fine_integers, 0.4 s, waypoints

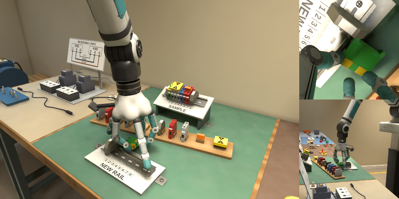R 575 -104 889, -3 -10 -99, 75 -66 5, 34, tips 0 -25 147, 102 -34 137, 16 23 147, -13 18 145, -102 -33 138. Camera 144 -244 1220, 89 21 -41, 23 -97 -1
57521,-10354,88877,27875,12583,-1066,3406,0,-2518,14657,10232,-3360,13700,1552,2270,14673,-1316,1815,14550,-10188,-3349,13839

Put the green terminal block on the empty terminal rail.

57808,-9707,90693,28187,12730,-458,1943,0,-2191,14531,10198,-3359,13721,1375,1797,14507,-1270,1853,14523,-10665,-3511,13417
